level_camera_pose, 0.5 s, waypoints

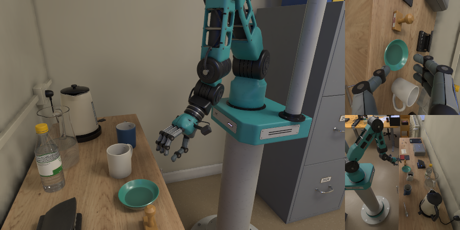R -7 349 575, -54 69 -49, -58 -72 -38, 39, tips 0 -29 121, 19 25 123, 0 25 123, -19 25 123. Camera 489, 0 37 93, 100 -1 0
R498587394446569451442428462039t500500500i500500500m500500500r500500500

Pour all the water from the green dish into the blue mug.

R494605403443564448452423457040i500501500m500501500r500501500
